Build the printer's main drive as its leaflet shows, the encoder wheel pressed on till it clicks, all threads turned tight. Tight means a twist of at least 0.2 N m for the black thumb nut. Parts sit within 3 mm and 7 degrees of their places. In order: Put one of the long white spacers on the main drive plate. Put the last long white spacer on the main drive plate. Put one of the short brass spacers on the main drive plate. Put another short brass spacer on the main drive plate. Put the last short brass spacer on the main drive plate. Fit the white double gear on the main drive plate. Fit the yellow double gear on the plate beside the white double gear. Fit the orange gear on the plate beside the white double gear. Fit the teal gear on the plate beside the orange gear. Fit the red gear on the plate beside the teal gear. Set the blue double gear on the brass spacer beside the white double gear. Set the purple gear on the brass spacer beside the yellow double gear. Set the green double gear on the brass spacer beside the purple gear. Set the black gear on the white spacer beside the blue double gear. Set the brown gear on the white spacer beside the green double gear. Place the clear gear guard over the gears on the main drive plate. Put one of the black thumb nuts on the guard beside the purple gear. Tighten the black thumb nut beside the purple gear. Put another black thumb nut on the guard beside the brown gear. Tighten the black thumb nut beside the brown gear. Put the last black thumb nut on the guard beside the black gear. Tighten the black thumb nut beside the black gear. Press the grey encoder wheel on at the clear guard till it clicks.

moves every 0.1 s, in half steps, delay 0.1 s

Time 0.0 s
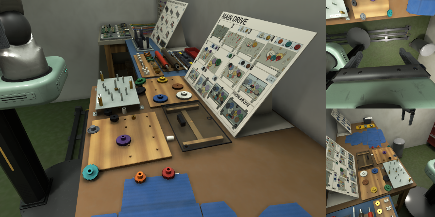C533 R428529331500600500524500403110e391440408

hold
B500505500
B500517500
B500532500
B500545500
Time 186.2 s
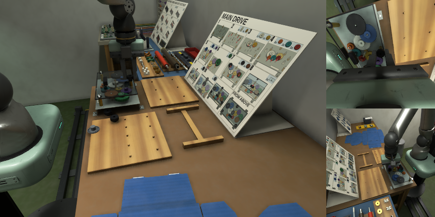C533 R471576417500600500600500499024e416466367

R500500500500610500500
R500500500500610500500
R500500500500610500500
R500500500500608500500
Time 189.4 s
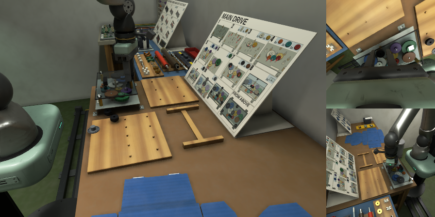C533 R470577417500600500495500400031e413465370

R500500500500390500500
R502500499500392500500
R500500500500390500500
R500500500500390500500
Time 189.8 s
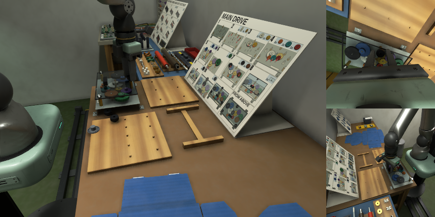C533 R471576417500600500571500429031e415466368

R500500500500392500500
R500500500500392500500
R500500500500390500500
R500500500500390500500
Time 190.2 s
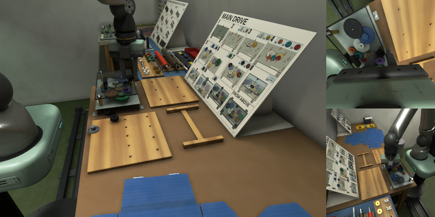C533 R471576417500600500600500495031e416466367

R500500500500392500500
R500500500500392500500
R500500500500390500500
R500500500500390500500
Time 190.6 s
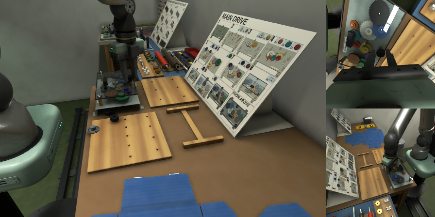C533 R471576417500600500563500578031e417466365

R500500500500392500500
R500500500502400499500
R500500500502436499500
R500500500500478500500
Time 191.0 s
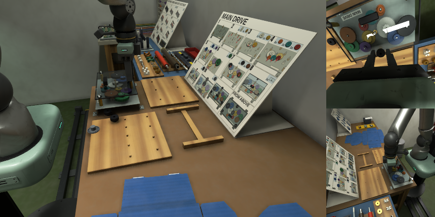C533 R471576417500600500497500600031e419466363

hold
hold
R500498500500500500490
hold
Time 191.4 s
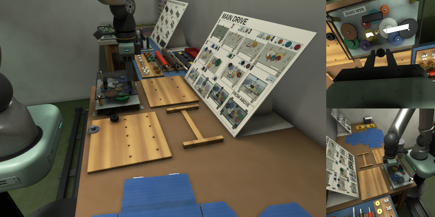C533 R471576417500600500487500599031e419466363

hold
R499500498
R499500498500508500500
R499500498500548500500
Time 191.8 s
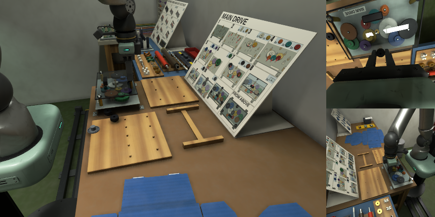C533 R471576417500600500487500599025e419466363

R499500498500588500500
R499500498500606500500
R499500498500610500500
R500500500500612500500
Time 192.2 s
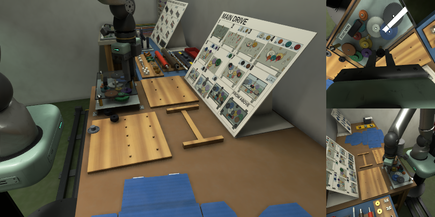C533 R471576417500600500541500591025e418466364

R500500500500610500500
R500500500500610500500
R500500500500610500500
R500500500500610500500
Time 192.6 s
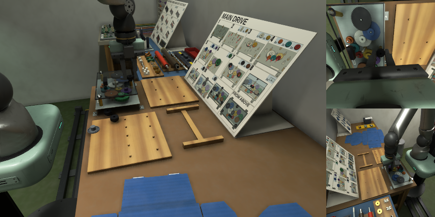C533 R471576417500600500596500530025e416466366

R500500500500610500500
R500500500500608500500
R500500500500608500500
R500500500500610500500
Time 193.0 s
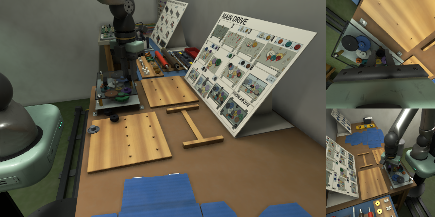C533 R470576417500600500586500449025e415466368

R500500500500610500500
R500500500500610500500
R502500499500610500500
R502500499500610500500
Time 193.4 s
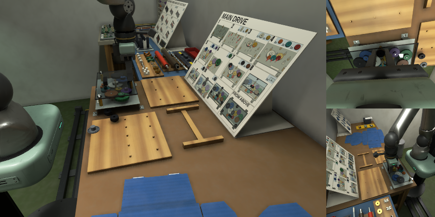C533 R470576417500600500509500400025e414465369

R502500499500608500500
R502500499500608500500
R502500499500610500500
R502502499500610500500
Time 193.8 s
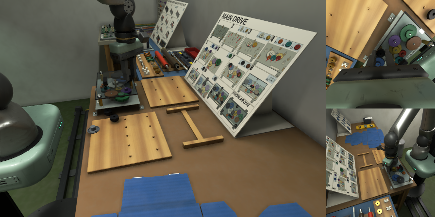C533 R470576417500600500432500427025e413465370

R501502497500610500500
R501502497500610500500
R501502497500608500500
R499502498500608500500
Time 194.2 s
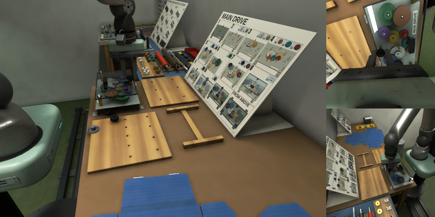C533 R471576417500600500400500502025e412465371

R499502498500602500510
R499502498498564501506
R500500500
R500500500500502500500
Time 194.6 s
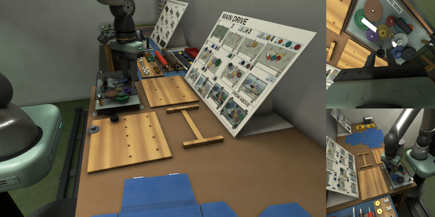C533 R470577417500600500417500556031e412465372

R500500500500492500500
R500500500500458500500
R500500500500420500500
R500500500500404500500
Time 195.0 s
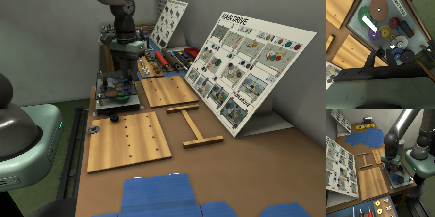C533 R471577417500600500407500538031e412465372

R500500500500402500500
R500500500500400500500
R500500500500400500500
R500500500500402500500
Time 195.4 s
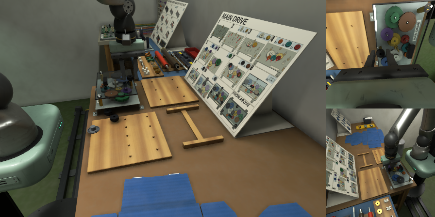C533 R470577417500600500404500473031e413465371

R500500500500402500500
R500498500500400500500
R500500500500400500500
R500500500501402502500
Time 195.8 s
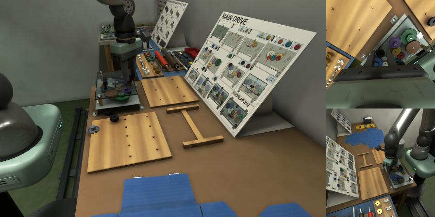C533 R470576417500600500458500409031e413465370

R500500500501402502500
R500500500500400500500
R500500500500400500500
R500500500500402500500
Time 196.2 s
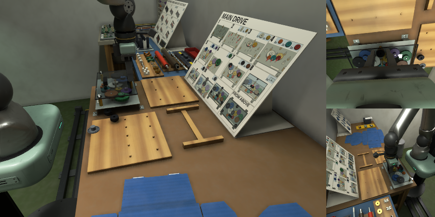C533 R470577417500600500532500405031e414465369

R500500500500402500500
R500500500500400500500
R502500499500400500500e507500488
R500498500500402500500
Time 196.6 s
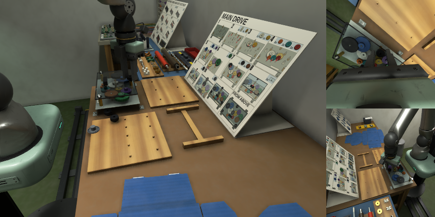C533 R471577417500600500584500445031e415466368

R500498500500410500500
R498500501502442499500
hold
R500500500500498500500
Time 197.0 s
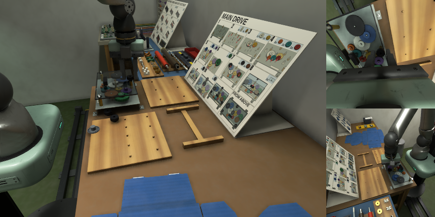C533 R470576417500600500600500506031e416466366

hold
R502500499500500500484
R500500500
hold
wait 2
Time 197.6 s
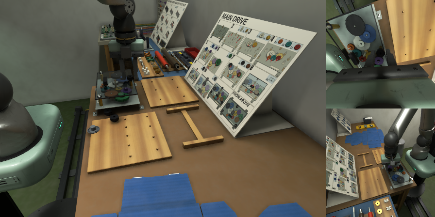C533 R470576417500600500600500506031e416466366

hold
hold
hold
R500500500500508500500
R500500500500546500500
